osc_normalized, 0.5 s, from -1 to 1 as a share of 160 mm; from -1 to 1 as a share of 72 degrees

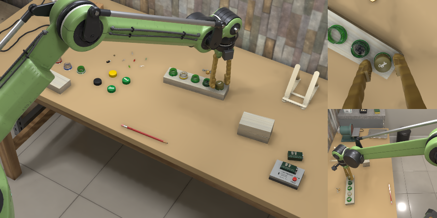R 900 337 56, 0 0 -100, 99 11 0, 38. Camera 358 -992 1347, 18 68 -71, 97 -24 1

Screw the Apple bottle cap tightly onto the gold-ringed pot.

[0.000, -0.003, 0.055, -0.004, -0.003, 0.181, 0.20]
